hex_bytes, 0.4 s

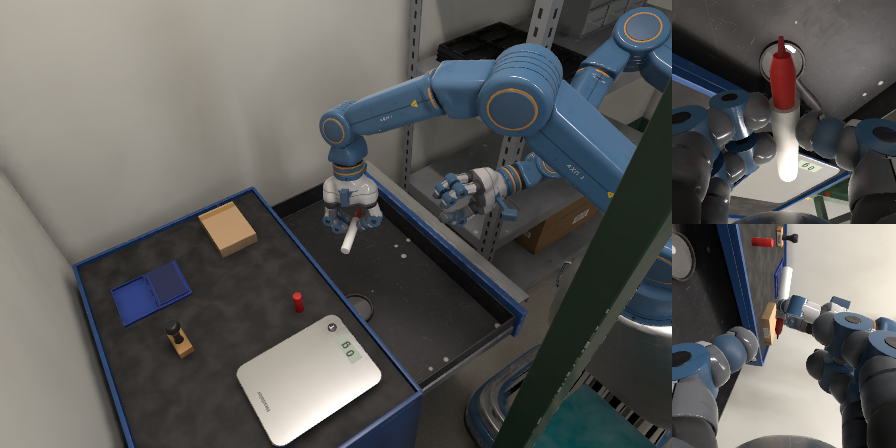R 187 654 686, -93 20 -30, -19 -98 -6, 34, tips 0 -29 116, 15 27 117, -15 27 117. L -5 685 677, 3 98 -20, 96 -9 -27, 12, tips 0 18 107, 15 -16 109, -15 -16 109. Camera 902, -4 71 70, 100 6 0

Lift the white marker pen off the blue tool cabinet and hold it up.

800800800800800800B408008008008008008008008008009F3B977545D68B3392FFF800800800800800800800800800
